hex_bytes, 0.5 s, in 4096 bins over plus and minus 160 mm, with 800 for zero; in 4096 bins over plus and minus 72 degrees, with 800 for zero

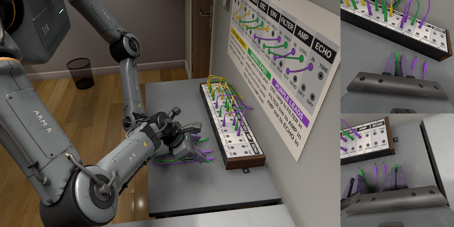R 72 641 547, 64 77 4, 7 0 -100, 6. L 65 686 698, 80 51 32, 37 -1 -93, 16. Base. Camera 729, -3 63 78, 100 5 0

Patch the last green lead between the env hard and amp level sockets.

800800800800800800FFF7DF8218A58478007D7D45800800800
